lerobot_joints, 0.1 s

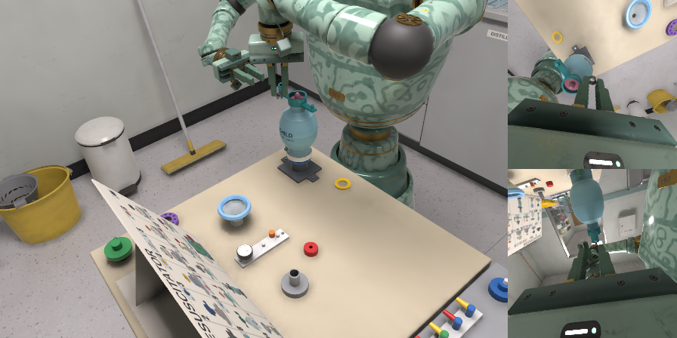R joints 20 64 -41 122 162 -50 -85, 336 -113 211, 0 100 -2, -100 0 1, 22. L joints 101 23 -83 115 136 -118 1, 383 49 259, 0 0 -100, 75 -66 0, 13. Torso joints 314. Base. Camera 881 707 712, -41 -66 -63, -80 59 -10
{"right_j1.pos": 20.3, "right_j2.pos": 63.7, "right_j3.pos": -41.2, "right_j4.pos": 122.5, "right_j5.pos": 162.4, "right_j6.pos": -50.2, "right_j7.pos": -85.0, "right_grip.pos": 20, "left_j1.pos": 101.2, "left_j2.pos": 23.0, "left_j3.pos": -83.1, "left_j4.pos": 115.4, "left_j5.pos": 135.8, "left_j6.pos": -117.9, "left_j7.pos": 1.4, "left_grip.pos": 12, "t1.pos": 314.5, "forward.pos": 0.0, "left.pos": 0.0, "turn_left.pos": 0.0}

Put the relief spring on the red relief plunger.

{"right_j1.pos": 20.4, "right_j2.pos": 63.8, "right_j3.pos": -41.2, "right_j4.pos": 122.5, "right_j5.pos": 162.3, "right_j6.pos": -50.2, "right_j7.pos": -85.0, "right_grip.pos": 20, "left_j1.pos": 106.0, "left_j2.pos": 16.5, "left_j3.pos": -82.6, "left_j4.pos": 115.7, "left_j5.pos": 140.5, "left_j6.pos": -116.7, "left_j7.pos": 8.6, "left_grip.pos": 10, "t1.pos": 314.3, "forward.pos": 0.0, "left.pos": 0.1, "turn_left.pos": 0.0}
